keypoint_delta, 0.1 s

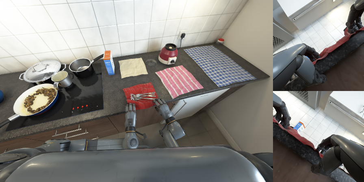R 145 632 314, -34 57 75, -23 -82 53, 42, tips 17 18 124, 26 77 125, 6 77 124, -15 76 121. L -30 635 278, -5 57 82, 3 82 -57, 49, tips 17 -16 123, 27 -81 125, 6 -81 124, -15 -78 121. Base. Head -2 55. Camera 1520, 0 82 57, 100 0 0

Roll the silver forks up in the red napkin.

R499501501501504498499497502t500498500i500502500m500502501r500502500 L500501502500504497500497503t500502500i500500500m500500500r500497500 B500500500
